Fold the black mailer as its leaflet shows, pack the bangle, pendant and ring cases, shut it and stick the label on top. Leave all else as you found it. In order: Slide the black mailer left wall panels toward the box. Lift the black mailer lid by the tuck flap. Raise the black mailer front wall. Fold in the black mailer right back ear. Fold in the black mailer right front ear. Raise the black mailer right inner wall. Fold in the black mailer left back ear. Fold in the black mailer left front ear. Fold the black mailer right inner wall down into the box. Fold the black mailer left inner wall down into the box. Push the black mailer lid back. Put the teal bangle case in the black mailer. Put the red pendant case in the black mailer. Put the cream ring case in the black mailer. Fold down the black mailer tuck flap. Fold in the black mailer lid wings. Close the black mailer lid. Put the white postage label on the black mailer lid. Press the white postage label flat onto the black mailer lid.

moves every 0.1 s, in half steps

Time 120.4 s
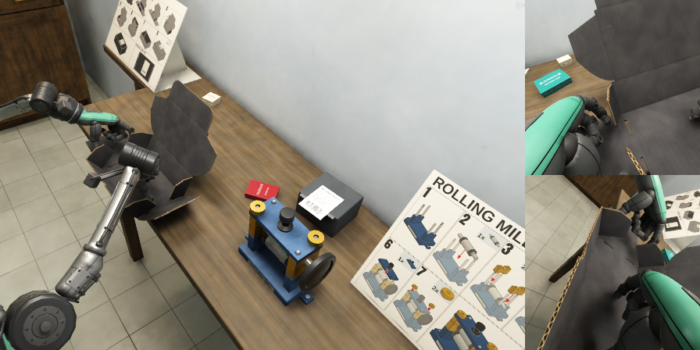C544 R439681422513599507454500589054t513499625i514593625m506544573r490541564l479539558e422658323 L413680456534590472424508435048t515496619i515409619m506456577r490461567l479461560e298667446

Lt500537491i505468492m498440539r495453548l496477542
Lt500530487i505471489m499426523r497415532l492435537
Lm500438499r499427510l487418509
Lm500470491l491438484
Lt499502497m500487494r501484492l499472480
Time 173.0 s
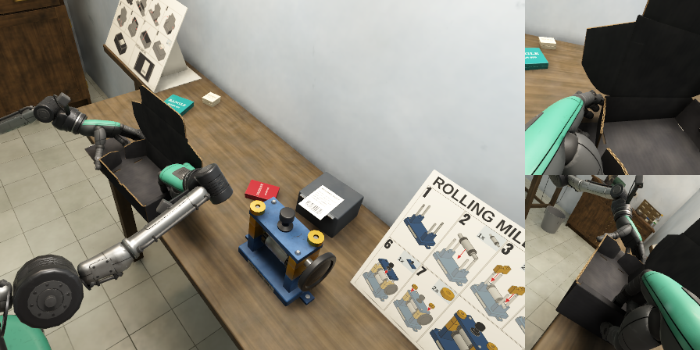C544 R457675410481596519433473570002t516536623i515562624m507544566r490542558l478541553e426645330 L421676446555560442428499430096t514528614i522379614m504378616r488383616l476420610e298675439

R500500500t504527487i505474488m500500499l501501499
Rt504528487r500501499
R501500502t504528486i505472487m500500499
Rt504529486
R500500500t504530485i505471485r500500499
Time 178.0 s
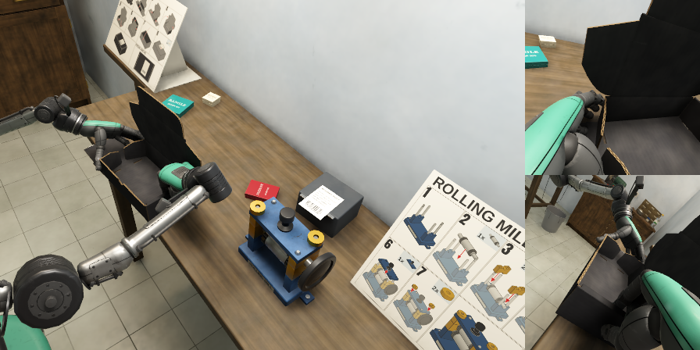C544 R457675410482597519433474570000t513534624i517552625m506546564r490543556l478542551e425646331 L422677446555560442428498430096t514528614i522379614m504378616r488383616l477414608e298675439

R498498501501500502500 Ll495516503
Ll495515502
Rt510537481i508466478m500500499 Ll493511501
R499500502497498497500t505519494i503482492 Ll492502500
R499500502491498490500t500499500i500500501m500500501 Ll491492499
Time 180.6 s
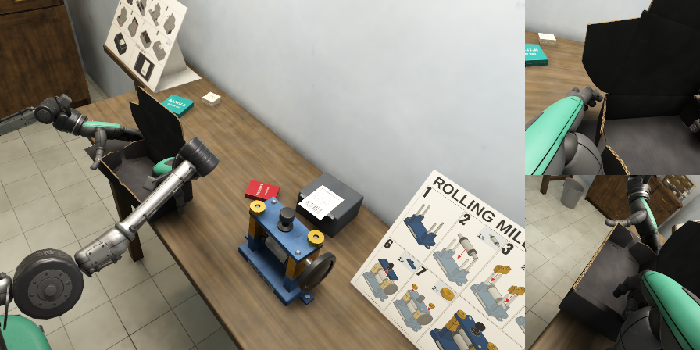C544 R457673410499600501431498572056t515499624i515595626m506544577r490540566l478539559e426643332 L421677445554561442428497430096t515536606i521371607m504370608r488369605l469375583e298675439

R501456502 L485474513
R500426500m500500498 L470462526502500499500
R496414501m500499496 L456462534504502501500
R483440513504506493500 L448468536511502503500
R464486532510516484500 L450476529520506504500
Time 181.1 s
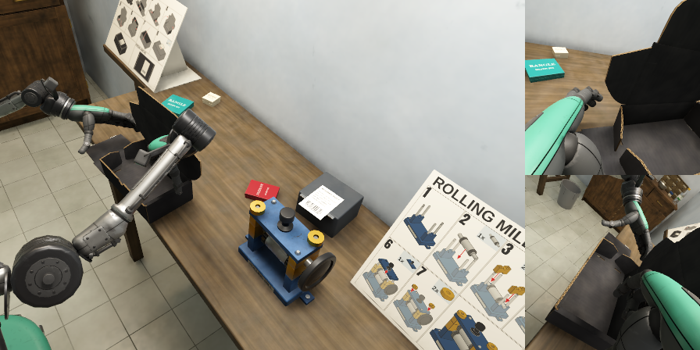C544 R455658412502600502432500574056t515499624i515595626m506544575r490540566l478539559e426637334 L412669453553564445428500431096t515536606i521371607m504370608r488369605l469375583e292671443

R452522542515520479500 L460486518529508506500
R449530547516520478500 L468492512533508507500
R449546547512514484500 L471494507535508506500
R451566546 L471494507538510507500
R464578534 L469496507538510507500
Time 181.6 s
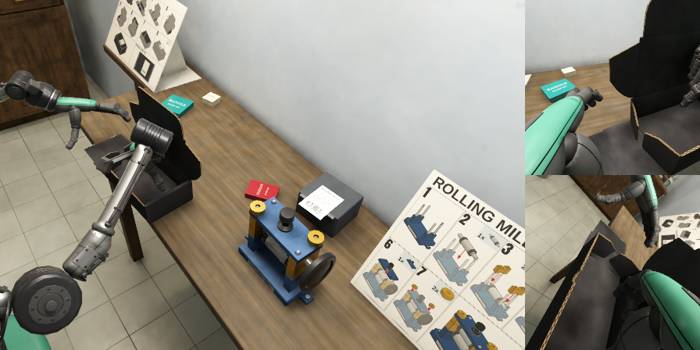C544 R443670424515598510442501581056t515499624i515595626m506544575r490540566l478539559e423651330 L404668456546581463422516439096t515536606i521371607m504370608r488369605l469375583e285666446

R480576518 L471496507538510507500
R493560504 L470498505538508507500
R498538501 L471496502538508507500
R500522500 L470498503538508507500
R500518500 L470496505538510507500
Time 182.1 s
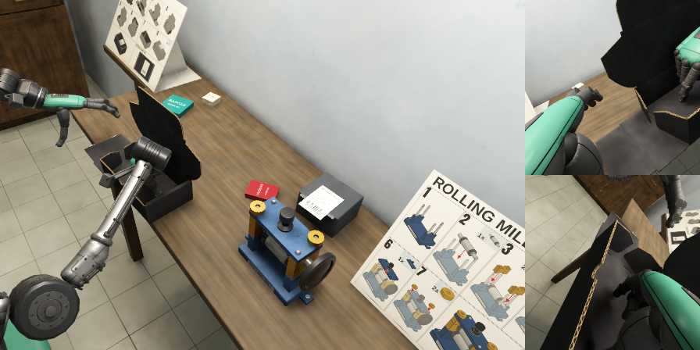C544 R442681426515598511441500581056t515499624i515595626m506544575r490540566l478539559e420657329 L396668459539591489417529452096t515536606i521371607m504370608r488369605l469375583e277661449

R499518498 L480498504526506505500
R499524498 L492500502511504503500
R502526499i501500500
Rt501500500
hold
Ri502501500
Rt502501500i503501500
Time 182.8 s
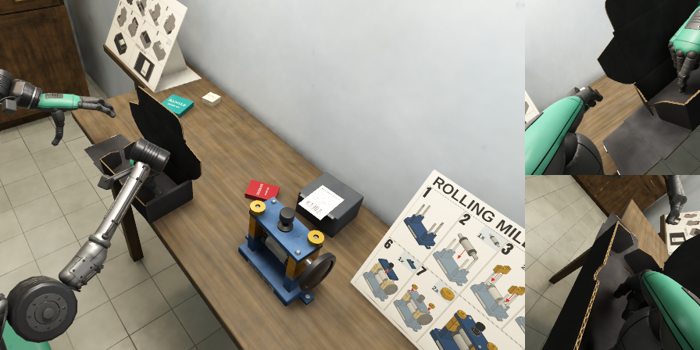C544 R442681426516598512442500581057t514498624i514595625m506544575r490540566l478539559e420657329 L394668459537593496415532457096t515536606i521371607m504370608r488369605l469375583e275659449

hold
hold
Rt502502501 L503498503
L501498504
Rt502502501i503501500
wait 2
Rt502502501i503501501
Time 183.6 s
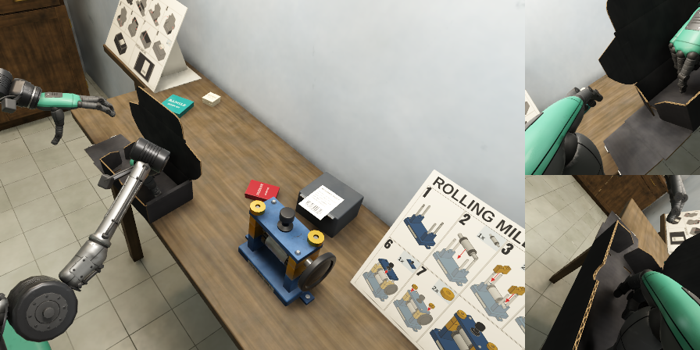C544 R442681426516598511442500581056t515498624i515595625m506544575r490540566l478539559e420657329 L393667459537593496415532457096t515536606i521371607m504370608r488369605l469375583e274659449

Lt500497504i499504505m500513504r499505503
Lt501490510i497513511m500551504r499532510l500511511
Rt502502500i503502500 Lt501482514i495517513m502577483r500575495l505553521
Lt501481512i496520512m503568463r502580466l509581498
Lt502486508m504536466r503553455l508569467
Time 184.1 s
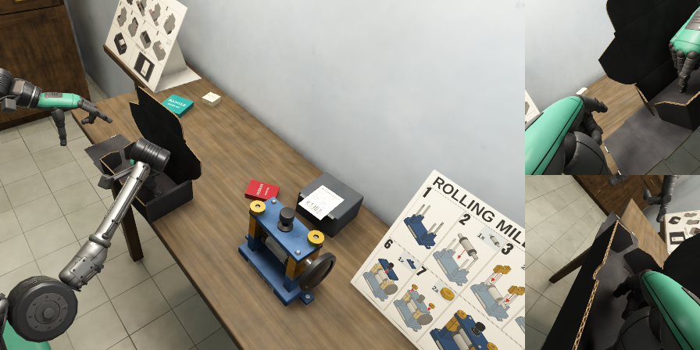C544 R442681426516598512442500581056t515498625i515595625m506544575r490540566l478539559e420657329 L393667459537593496415532457082t516518621i516390622m506451587r489452590l476444597e274659449

Lt499492503m502510483r502518466l505534459
Lm500502493
Rt503502500 Lm500501496
R501528498 L511502501494496502500t499490501i499504501r501500498l501500495
R501532498 L529504500482488503500t499485502i499509502
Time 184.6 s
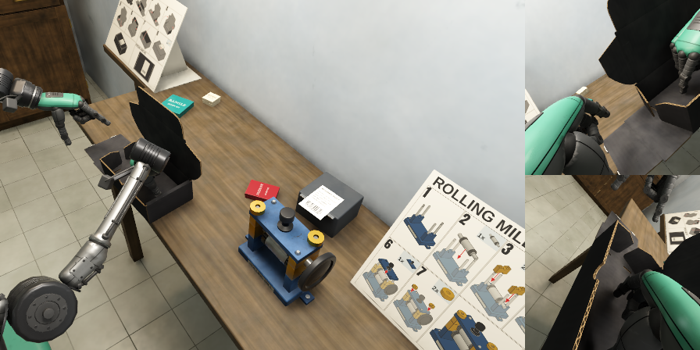C544 R442681425516598512442500581056t515498624i515595625m506544575r490540566l478539559e420657329 L394667459537593494416530455065t515507624i515397625m506457575r490460567l479461561e275659449

R502536499 L546504499473480506500t500484498i500511501r500500499
L555504496469478507500t500487492i500513497
L555504496469478509500t500488486i500511493
Ri504501501 L554508499469478509500t500497495i500510489
L548514498473480508500t500497493i500504492
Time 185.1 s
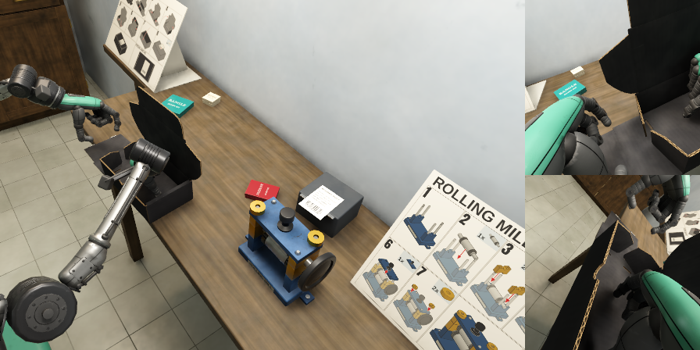C544 R442681426516598512442499581056t515498624i515595626m506544575r490540566l478539559e420657329 L407668457533591476425510435037t515489614i515417617m506457575r490460566l479461559e293664449

L539526497479484506500i500504492
Rt503503501i503502500 L527538498487490504500t500495495i500501501m500500499
L516550499t500499498i500500499
L515552495i500501498
Ri503502499 L524540482i500501496
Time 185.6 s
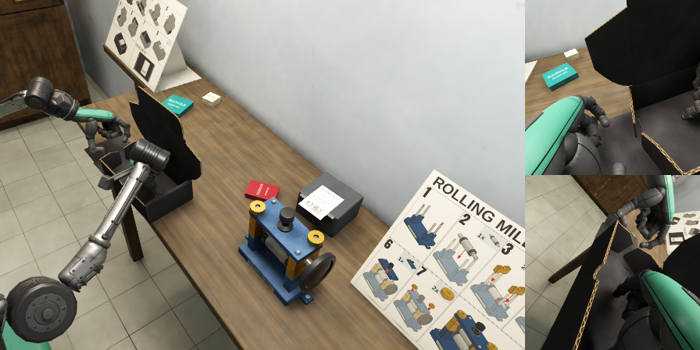C544 R442681426516598512442499581056t515498624i515595626m506544575r490540566l478539559e420657329 L412678455533590471429503430033t515486609i515419612m506457574r490460566l479461559e299667446

Rt503503501 L535520471m500500501
L538512468
R501536498 L540510465498500501500
L540510467
L540508467
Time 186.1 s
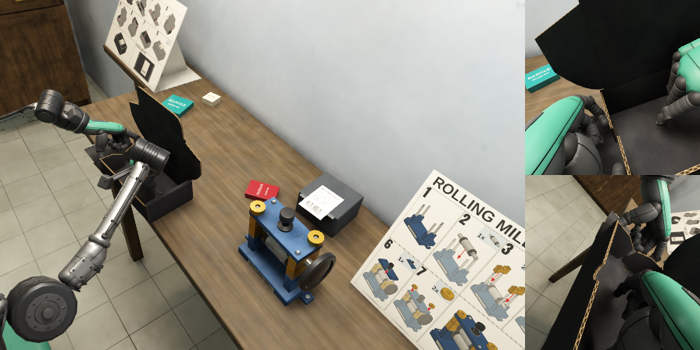C544 R442681426516598512442500581056t515498624i515595625m506544575r490540566l478539559e420657329 L420680446533590470429503430033t515486609i515420610m506457575r490460566l479461559e307670442

L540506467499500502500
L542506465497502503500
Rt503504501 L544508458t504501501
Lt505503501
Rt503505501i503503501 L490504509502498499500t504505501e482498510
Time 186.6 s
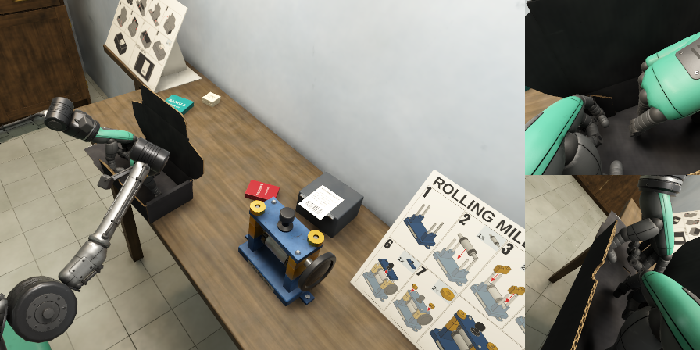C544 R442681426516598512442500581056t515498625i515595625m506544575r490540566l478539559e420657329 L428680439532590469428501430029t513483610i515420611m506457575r490460566l479461559e315670439

Ri503503501 L457502544505496496500t505506500
L438500565508494493500t502507500
Rt503502500i503503500 L442500559507496494500t500506500
Rt501506501i501495501m500500499r500500499 L467502535503498497500t499503500
Rt501513501i501487501m500500497r500500497l501501498 L492502515t498499500
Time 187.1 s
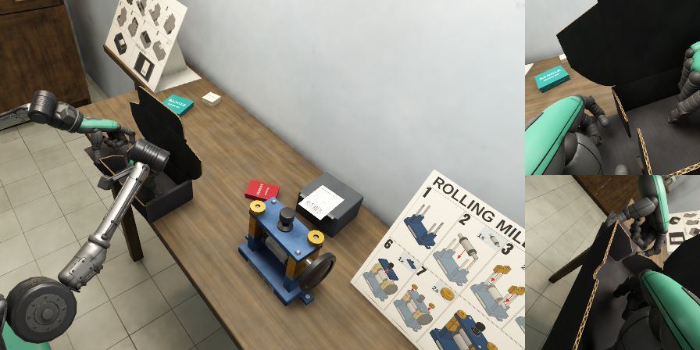C544 R442681425516598512442500581056t514498625i514595626m506544574r490540566l478539559e420658329 L416680450537589474431508428036t517489610i515420610m506457575r490460566l479461559e302670443

Rt501519501i501482501 Lt498498500
Rm500500497r500500497l501501497
Rt502518501m500500497r500500497 Lt499499500
Ri502485501m500500497r500500497l500500498
Rt503514501i502487501m500500497r500500497l500500498 L505506503
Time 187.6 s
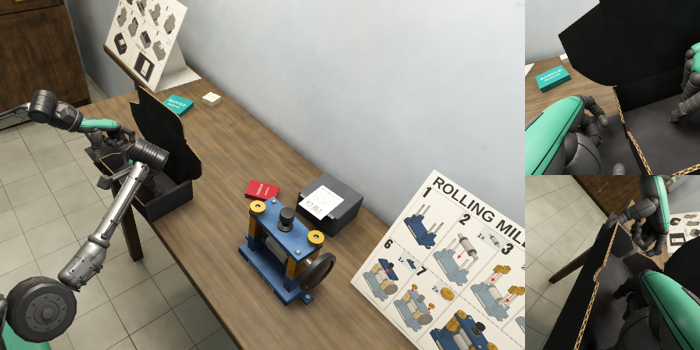C544 R441681426516598512441500581052t512501625i513592626m506544569r490540561l479540556e420658329 L416680450536590475431508428034t515487610i515420610m506457575r490460566l479461559e302670443

Rt503511501i502489501m500500497r500500497l500500498 L507508502
Rt503508501i502492501m500500497l500501498
Rt503504501i502495501m500500497r500501497l500501498
Rt503502500i502497500m500500497r500501499l500501498
Rt503501500i502498500m500501499r499502500l500500499
Rt503500500i502499500m500500501l500500501 L504502505500500500500t500502502i500498503
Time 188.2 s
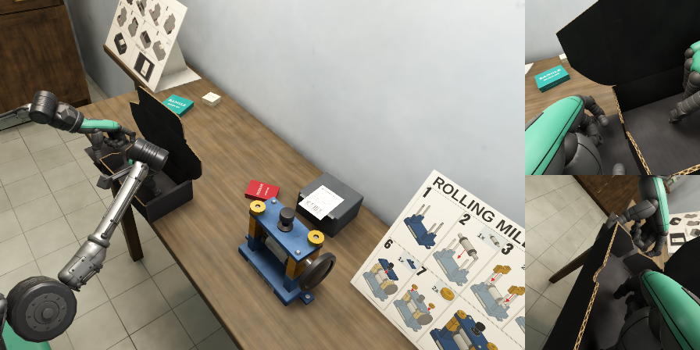C544 R441681426516598512441500581051t512503625i513593625m506544564r490541558l478541552e420658329 L416680450536590475431508428034t515487610i515420610m506457575r490460566l479461559e302670443

Rt503499500m500500503r500500502l500499502 L489490520508508498500t500502503i500498504
Ri502500500m500500504r500499503l501499503 L472474538517518495500t500502503
Rt503498500m500500504r500499503l501499503 L458464548523524493500
Rm500500503r500500503 L456464547525526493500
Ri502500501m500500503l500500502 L452476533527524494500
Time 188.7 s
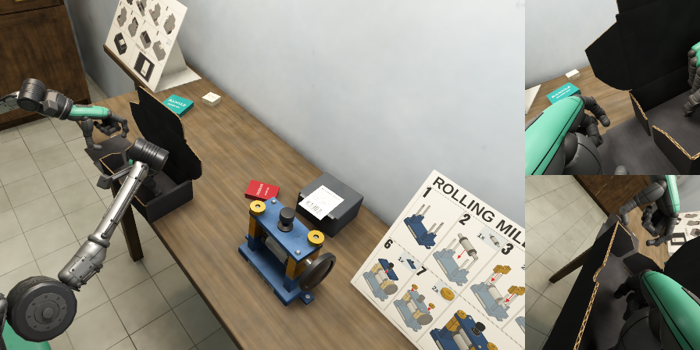C544 R441681426516598512441500581051t512502624i513593625m506544570r490541562l479540556e420658329 L409674458538591482422521441037t515489613i515417614m506457575r490460566l479461559e292665447

Rt503497501i502501501r500500502 L447492520529522493500
Rt503497500 L443508505530520495500
Rm500500501l500500501 L443518498530518497500
R507538496r500500501 L450530494527520500500
L463540496525524501500
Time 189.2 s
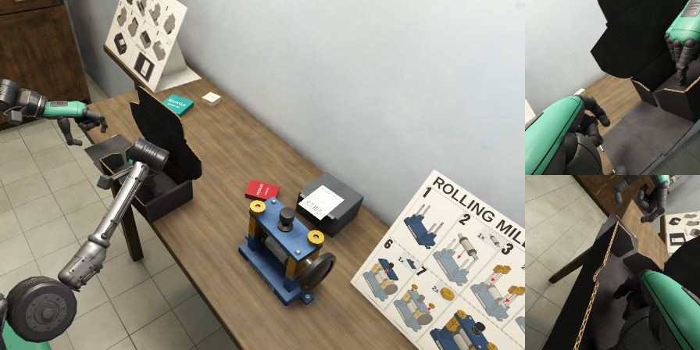C544 R441681426516598512441500581051t512503624i513593626m506544572r490541564l478540558e420658329 L394675460540592500415537463037t515489613i515417614m506457575r490460566l479461559e272659448

L479554500523526506500
Rm500500501 L492562502519528509500
L513548502513520509500
L533524498
Rl501499501 L544506495
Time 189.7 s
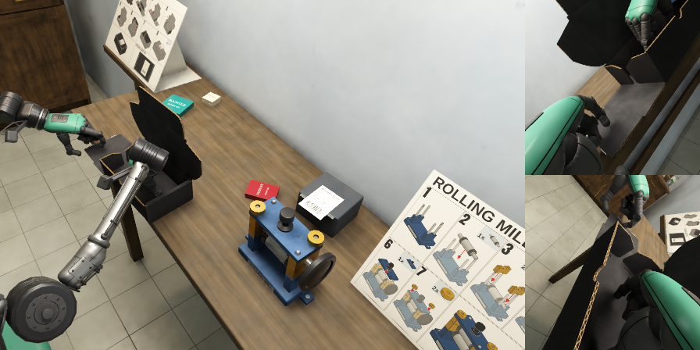C544 R441681426516598512441500581051t512503624i513593626m506544573r490541564l478540558e420658329 L393685460537593506409537484037t515489613i515418614m506457575r490460566l479461559e270657449

L545502497
L534492500500502500500
L520478504
L510462505500508500500
L511454501498514501500
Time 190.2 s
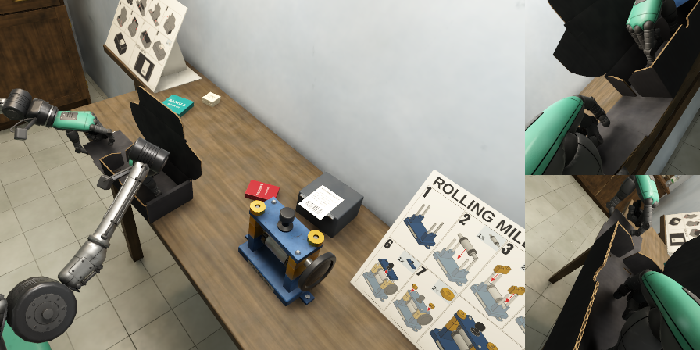C544 R441681426516598512441500581051t512503624i513593626m506544573r490541565l479539559e420658329 L399681459537593506408538487037t515489613i515418614m506457575r490460566l479461559e276659450

L518446499498518501500
L525444493498520501500
L530440489500514500500
L533444484500504500500
L533450484499492498500t500499500
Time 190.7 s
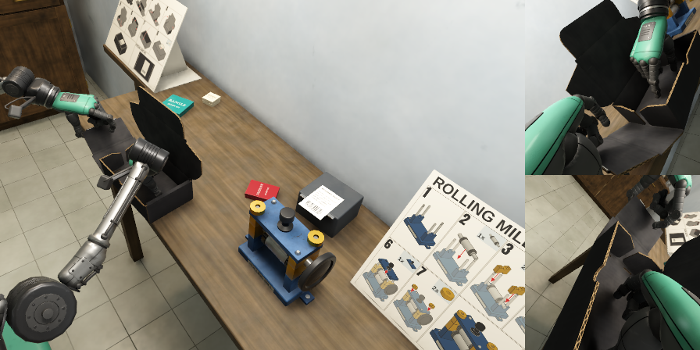C544 R441681426516598512441500581051t512503624i513593626m506544573r490541565l479539559e420658329 L404666456538593501407538498038t515490613i515418614m506457575r490460566l479461559e284656453

L531458486497482497500
L528466489496474493500t500498500
L527474494495468491500e524510495
L524480497495466489500
L524482497495464489500
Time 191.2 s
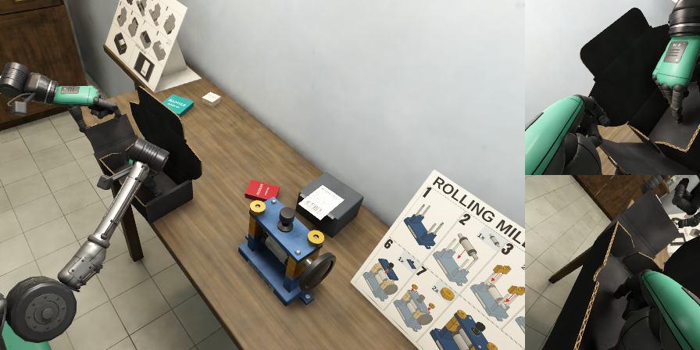C544 R441681426516598512441500581051t512503624i513593626m506544573r490541565l479539559e420657329 L410657454543590507413543477037t515489614i515417614m506457575r490460566l479461559e291658452

L522488496493464490500
L520490498491462492500t500499499
L520494496488464493500
L524494495486464496500
L531496486487468498500t501499500
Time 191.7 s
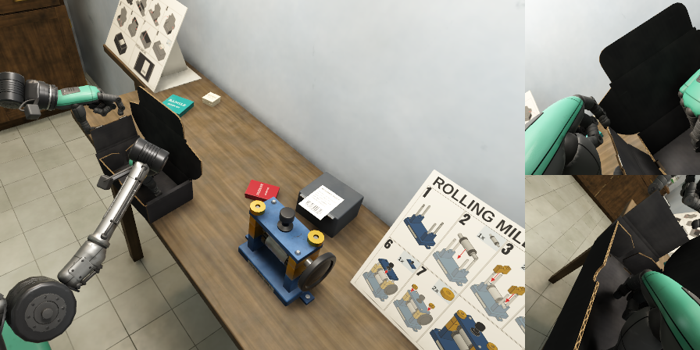C544 R441681426516598512441500581051t512503624i513593626m506544573r490541565l479539559e420657329 L414653452546588513428546447036t514489613i515417614m506457575r490460566l479461559e301664448

L541496477485472500500
L549502469482476501500t502500500
L552504464477480501500
L537492478473490502500
L515476500470500503500t502500501
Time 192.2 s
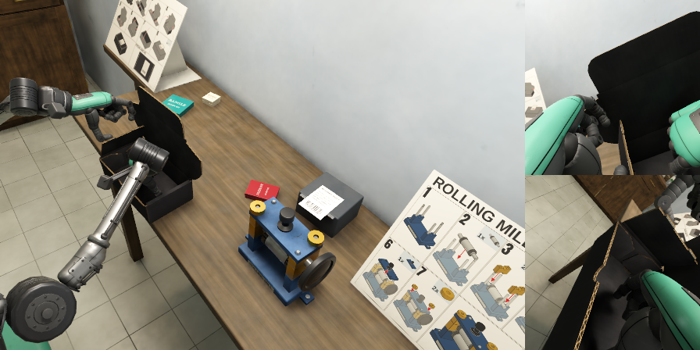C544 R441681426516598512441500581051t512503624i513593626m506544573r490541565l479539559e420657329 L424652444544590506440535428036t515488613i515418614m506457575r490460566l479461559e318665441

L483472532470510503500t502501501e493486517
R506538498 L458484554473514500500e457494525
L440496572476514497500t500501500
L434500578476516497500t499500500
L430502581476516497500
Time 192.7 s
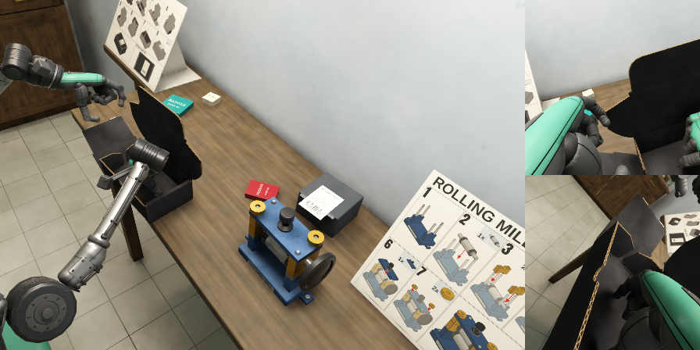C544 R441681426516598512441500581051t512503624i513593626m506544573r490541565l479539559e420658329 L413647456544588481432518429037t516489613i515418614m506457575r490460566l479461559e309664446

L430502581478516496500t499500500
L452504556484510496500
L481504529
hold
hold
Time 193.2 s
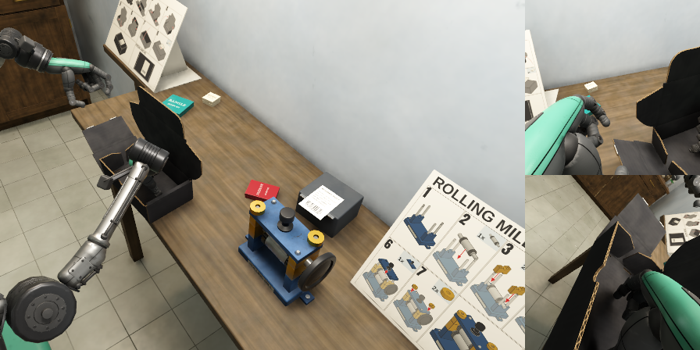C544 R441681426516598512441499581051t512502624i513593626m506544573r490541565l479539559e420658329 L402646466544584468427513432037t515489613i515418614m506457575r490460566l479461559e300664448

hold
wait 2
Lt500501501i499498502
Lt501507507i499491508
L505504503t500515510i499483510
Lt500519508i501481506
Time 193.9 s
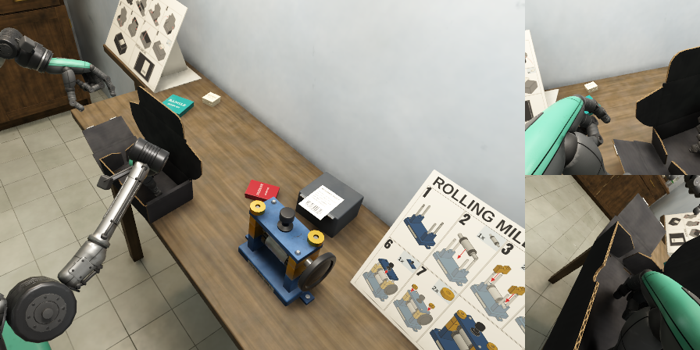C544 R441681426516598512441500581051t512502624i513593626m506544573r490541565l479539559e420658329 L402646466544584468427513432056t516500622i514403624m506457575r490460566l479461559e300664448

Li501490502
Lt501508499i501495499
Lt500503499
hold
hold
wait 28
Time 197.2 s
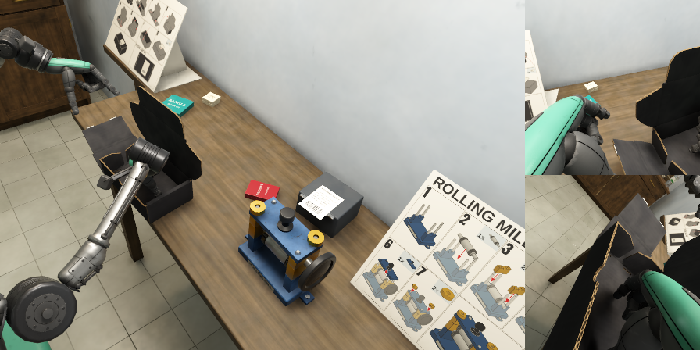C544 R441681426516598512441500581051t512502624i513593626m506544573r490541565l479539559e420658329 L402646466544584468427513432070t515512623i515397624m506457575r490460566l479461559e300664448

hold
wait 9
L488530516494506502500t500491501i500504501
L473556529488510502500t500485502i500510501
L472572531486510502500t499484501i500512500
L483568520490508501500t499487500i500508499
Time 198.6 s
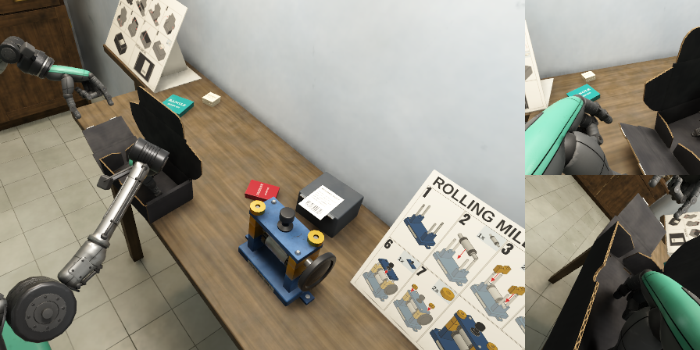C544 R441681426516598512441499581051t512502624i513593626m506544573r490541565l479539559e420658329 L397656470541582460424508436049t515497625i515409626m506457575r490460566l479461559e295667446

L498568507494504502500t500489500i500508499
L508564498t500487500i500511500
L524542482t500487500i500513500
L537516470t500490500i500513500
L542490467501500502500t500502500i500501500
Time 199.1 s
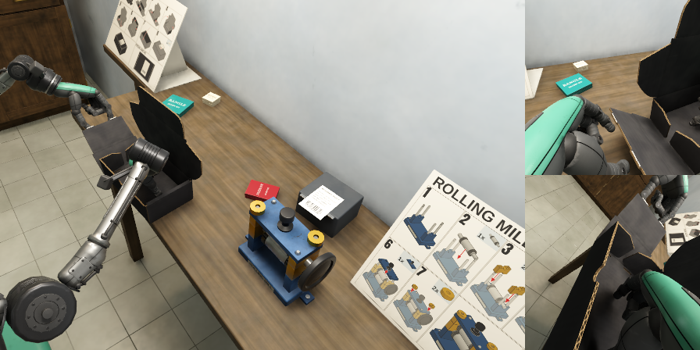C544 R441681426516598512441499581051t512502624i513593626m506544573r490541565l479539559e420658329 L401666466541581458423506437024t515480624i515425625m506457575r490460566l479461559e294671443

L541478469503500503500t501492499i501510499m500500498r500500498l500500499
L539470470504500505500t502477494i503523494m500500497r500500497l500500498
L539472470504500505500t504462487i505537487m500500497r500500497l501500497
L540476467504500505500t504467487i505531487m500500497r500500497
L544484464504500505500t499517505i497481506m500500502r500500502l500500502
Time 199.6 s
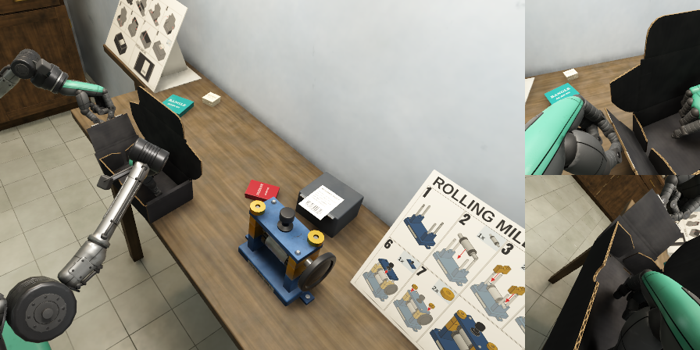C544 R441681426516598512441499581051t512502624i513593626m506544573r490541565l479539559e420658329 L409658457538584461423506437000t516458619i517448620m506457571r490460563l479461556e303668444

L544494464506500507500t498519505i496475507m500500502r500500502l500500502
L544504466506500507500i497474506
L538514472506498505500i498486501m500500501r500500501l500500501
L530520476506498505500i499494500
L521522485510504499500i500499500
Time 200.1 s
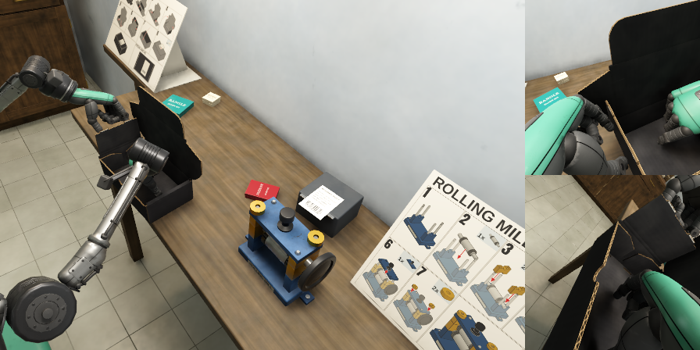C544 R441681426516598512441499581051t512502624i513593626m506544573r490541565l479539559e420658329 L417660449534588467423506437023t515477624i514421626m506457574r490460566l479461559e311667443

L514516492514514492500i500502500
L510512497519522486500i501505500
L508508498520528482500i501506500
L508506498520530482500i502507499
L507506496518532484500i502507499
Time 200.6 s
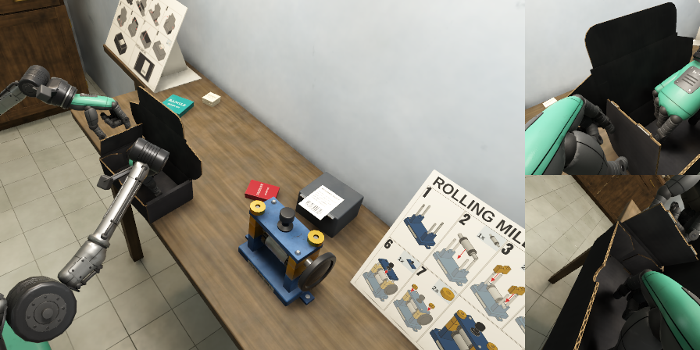C544 R441681426516598512441499581051t512502624i513593626m506544573r490541565l479539559e420658329 L418661448540588473414526456020t515477624i514427626m506457574r490460566l478461559e306670442

L509508495517534487500i502506499
L510510497514536492500i501505500
L512512498513538494500i501504500
L512512498513538494500
L511514497515538493500
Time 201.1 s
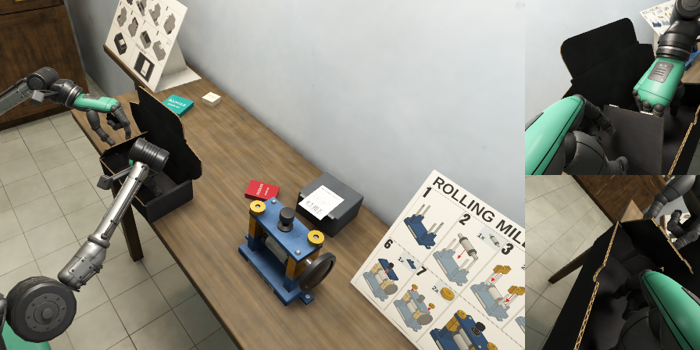C544 R441681426516598512441499581051t512502624i513593626m506544573r490541565l479539559e420658329 L419662447539588473408538489018t515477624i515431625m506457574r490460566l478461559e305668444

L511514497515538495500
L511516497515538495500
L510518497513538496500i501500500
L510518497513538496500
L508518500516538497500i500499500
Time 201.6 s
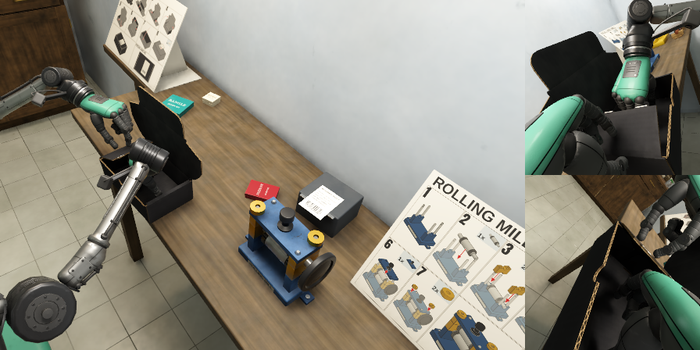C544 R441681426516598512441499581051t512502624i513593626m506544573r490541565l479539559e420658329 L421665446535589472412542524017t515477624i516432625m506457574r490460566l478461559e310666445

L508518500516538497500
L508518500514538498500
L508518500515538500500
L508516500517536501500
L510516499519530509500
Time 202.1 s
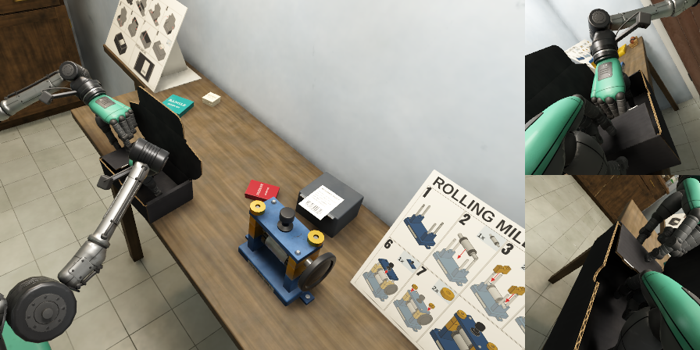C544 R441681426516598512441500581051t512502624i513593626m506544573r490541565l479539559e420658329 L421667445528593475426537556018t515477624i515430625m506457574r490460566l478461559e318661445

L512518498524524516500
L512518498526520524500
L512518498526516525500
L510520499528510529500i499500500
L510524497528506529500
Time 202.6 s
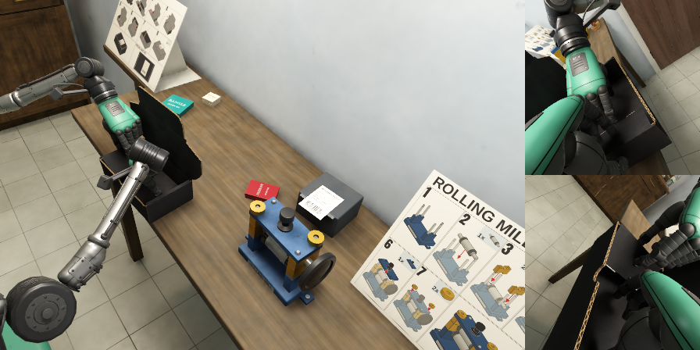C544 R441681426516598512441500581051t512502624i513593626m506544573r490541565l479539559e420658329 L422671444506600495430508571018t515477624i515430625m506457574r490460566l478461559e328651446

L511526497528502531500
L512524498528500529500
L509518502518500520500
hold
hold
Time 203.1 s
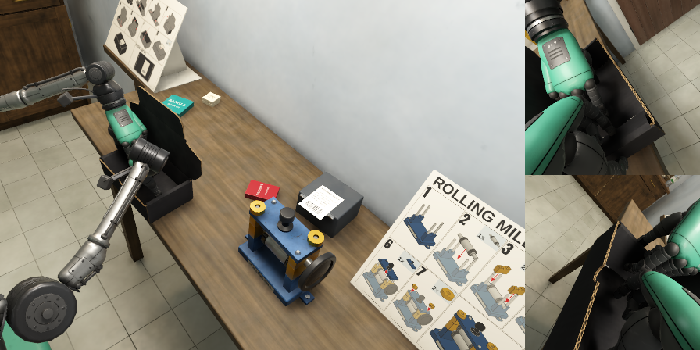C544 R441681426516598512441500581051t512503624i513593626m506544573r490541565l479539559e420658329 L422674444490599510431486571018t515477624i514430625m507457574r490460566l478461559e335646444

hold
Li501501501
L502506506t500496500i501500500
L498506509498500499500
L497506509495500497500
L495504512495500497500t500497501i500501500
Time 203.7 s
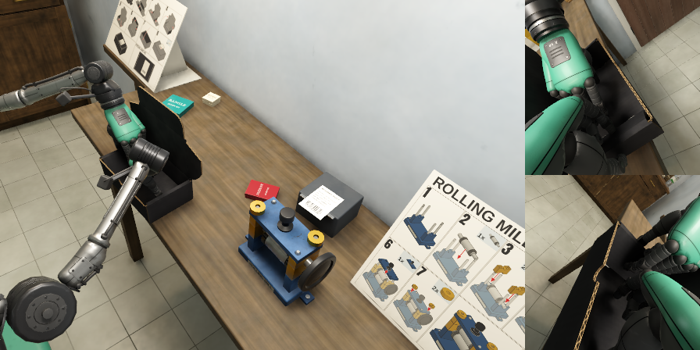C544 R441681426516598512441500581051t512502624i513593626m506544573r490541565l479539559e420658329 L421674445492599509431488571016t515473624i515427626m506457574r490460566l478461559e334646444

Lt501498500i501506499
L500504508498500499500t501495499i501510499m500500499r500499499l500500499
Lt501495498i501512498m500500498r500499498
Lt500496499m500500498l501499498
Lm500500498r500500498
